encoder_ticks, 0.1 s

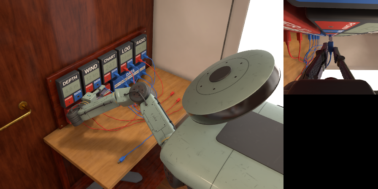R joints 32 108 -124 82 37 -111 30, 871 -224 971, 24 -97 1, 1 1 100, 14. Torso joints 620. Base. Camera -33 556 1832, 50 -62 -61, -78 -63 0
2410,3277,637,2982,2474,785,2390,14,620,0,0,2048

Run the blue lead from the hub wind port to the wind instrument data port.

2404,3272,637,2965,2472,793,2383,0,620,0,0,2048
